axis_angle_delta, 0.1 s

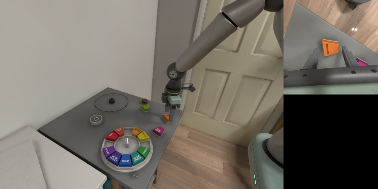R 492 -38 863, 0 0 -100, -59 80 0, 54. Base. Camera 353 525 1302, 40 -76 -51, -88 -48 3

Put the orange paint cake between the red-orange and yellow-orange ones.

position: 0.0 0.0 -1.4
base: 0.0 0.0 0.0
